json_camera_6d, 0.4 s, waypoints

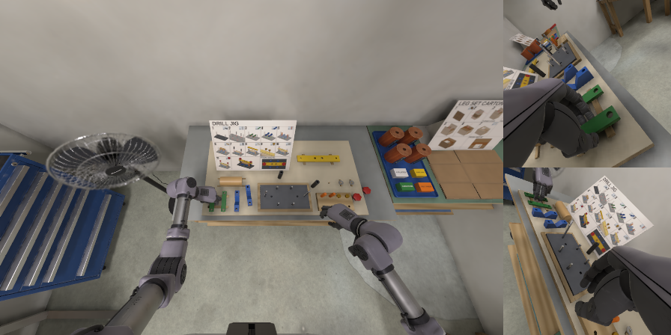R 320 221 712, 0 41 91, -57 -75 34, 22, tips 15 29 124, 22 66 126, 5 65 125, -11 40 66, -27 38 60. L -210 182 893, 0 41 91, -100 1 0, 19, tips 15 -30 124, 22 -64 125, 5 -65 125, -11 -40 64, -27 -38 57. Base. Head 0 66. Camera 928, 0 -41 -91
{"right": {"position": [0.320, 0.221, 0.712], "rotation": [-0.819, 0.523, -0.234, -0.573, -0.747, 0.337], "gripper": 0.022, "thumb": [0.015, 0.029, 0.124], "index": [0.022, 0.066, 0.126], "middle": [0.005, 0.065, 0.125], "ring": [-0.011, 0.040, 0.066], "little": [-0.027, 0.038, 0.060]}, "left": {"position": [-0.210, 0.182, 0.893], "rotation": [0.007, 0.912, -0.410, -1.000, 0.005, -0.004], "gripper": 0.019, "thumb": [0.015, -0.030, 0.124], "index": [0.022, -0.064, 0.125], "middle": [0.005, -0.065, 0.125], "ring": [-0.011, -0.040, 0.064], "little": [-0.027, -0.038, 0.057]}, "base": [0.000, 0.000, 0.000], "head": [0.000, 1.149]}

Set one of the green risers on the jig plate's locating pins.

{"right": {"position": [0.320, 0.220, 0.713], "rotation": [-0.819, 0.523, -0.234, -0.573, -0.747, 0.337], "gripper": 0.021, "thumb": [0.015, 0.029, 0.124], "index": [0.023, 0.067, 0.125], "middle": [0.005, 0.065, 0.125], "ring": [-0.011, 0.040, 0.066], "little": [-0.027, 0.037, 0.059]}, "left": {"position": [-0.196, 0.176, 0.849], "rotation": [-0.001, 0.912, -0.410, -1.000, -0.002, -0.001], "gripper": 0.005, "thumb": [0.016, -0.043, 0.120], "index": [0.021, -0.057, 0.123], "middle": [0.005, -0.059, 0.123], "ring": [-0.011, -0.040, 0.059], "little": [-0.027, -0.038, 0.054]}, "base": [0.000, 0.000, 0.000], "head": [0.000, 1.149]}
